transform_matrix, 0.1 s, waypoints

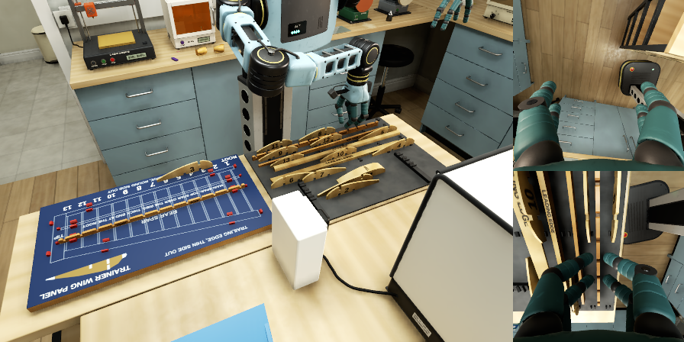R 352 5 916, 0 0 -100, -98 19 0, 13, tips 19 -14 131, 19 14 131, -19 14 131, -19 -15 131. L 303 506 1110, 0 0 -100, 0 -100 0, 112, tips 19 66 131, 19 -66 131, -19 -66 131, -19 66 131. Base. Camera 931 -715 1482, -64 40 -66, 55 83 -3
right matrix: -0.194 -0.981 -0.001 0.352 -0.981 0.194 0.000 0.005 0.001 0.001 -1.000 0.916; gripper: 0.013; thumb: 0.019 -0.014 0.131; index: 0.019 0.014 0.131; middle: -0.019 0.014 0.131; ring: -0.019 -0.015 0.131
left matrix: 1.000 0.000 -0.002 0.303 0.000 -1.000 -0.002 0.506 -0.002 0.002 -1.000 1.110; gripper: 0.112; thumb: 0.019 0.066 0.131; index: 0.019 -0.066 0.131; middle: -0.019 -0.066 0.131; ring: -0.019 0.066 0.131
base: 0.000 0.000 0.000

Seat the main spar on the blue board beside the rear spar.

right matrix: -0.183 -0.983 0.001 0.352 -0.983 0.183 0.001 0.006 -0.001 0.000 -1.000 0.888; gripper: 0.012; thumb: 0.019 -0.015 0.131
left matrix: 1.000 0.000 -0.001 0.303 0.000 -1.000 -0.001 0.506 -0.001 0.001 -1.000 1.110
